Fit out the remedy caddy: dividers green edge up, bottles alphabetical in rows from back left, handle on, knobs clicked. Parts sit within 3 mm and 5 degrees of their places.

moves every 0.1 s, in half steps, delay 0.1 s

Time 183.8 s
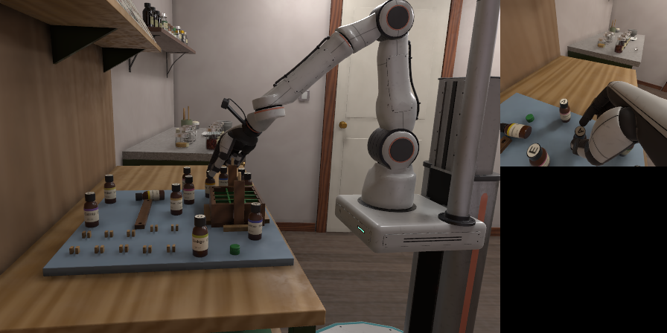C512 R470565535450585487479502598021t522536677i522595678m509562597r486558587l469557578e597451517

Rm499500503r500500503l500500502
Rm500500503r500500503l500500502
Rm500500503l501500502
Rm500500503r500499502
Rr500499502l501499501
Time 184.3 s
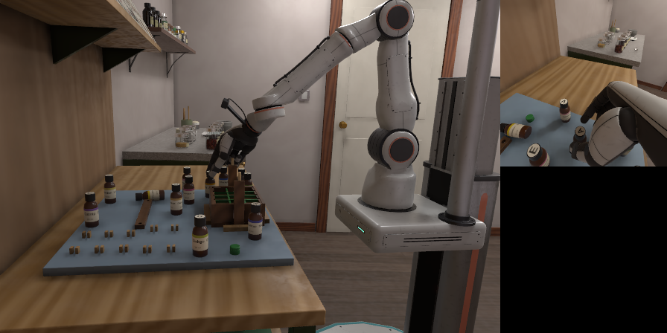C512 R470565535450585487479502598027t522533677i521599679m509563603r486558593l470557583e597451517

Rm500499502l500499501
Rm500499502l500499501
R502496500
R502492500l501499501
R502480500
R500462502
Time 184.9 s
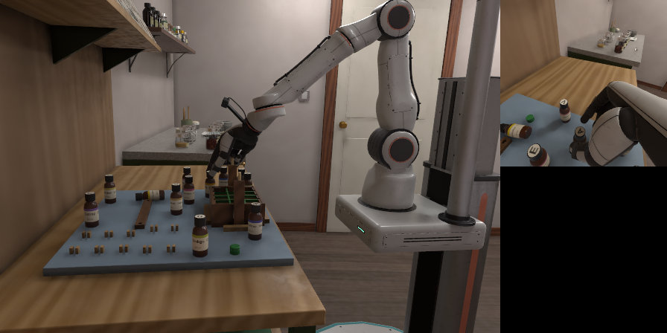C512 R470563535450585487479502598026t522533677i521599679m509562605r486557594l470555584e598451517

R500434502502494498500
R500416502506484498500
R500426502510466496500
R498450502514454497500
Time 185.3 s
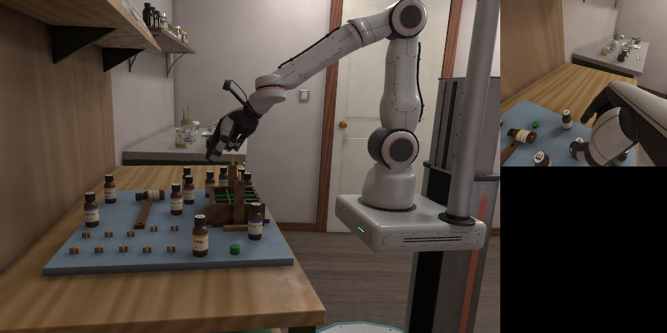C512 R470548535453587485466498594026t522533677i521599679m509562605r486557594l470555585e609450518

R496474502514450497500
R498490502512454497500
R498498502512458497500
R498498500510466498500
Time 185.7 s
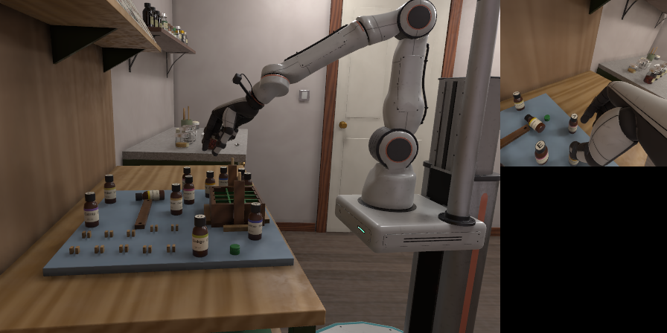C512 R470545535462590479436491576026t522533677i521599679m509562605r486557594l470555585e613450517

R500498500508474500500
R500500500506478500500
R500500502506480498500
R500500502506482498500
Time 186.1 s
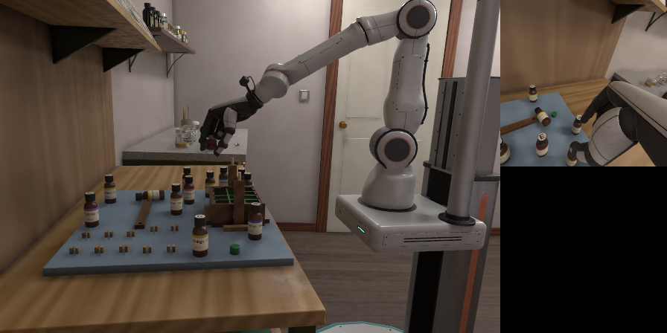C512 R470545535467592478424488563026t522533677i521599679m509562605r486557594l470555585e613450517

R500498500504480498500
R500498500504480498500
R500498500506480498500
R500500500506478498500
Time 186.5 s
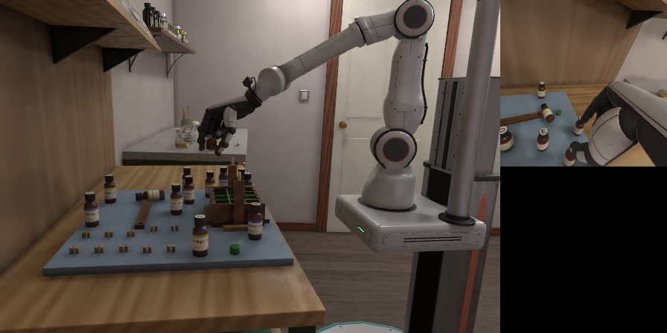C512 R470545535471593477415486551026t522533677i521599679m509562605r486557594l470555585e611450517

R498500498506478498500
R498498500506478500500
R500498500506478500500
R500498500506478498500
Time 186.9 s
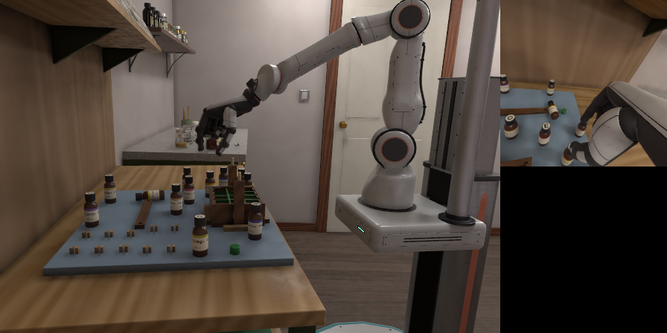C512 R470545535475594478408485536026t522533677i521599679m509562605r486557594l470555585e609450518

R498498498508472498500
R496498498512460499500
R498498498514452497500
R496498498516446495500
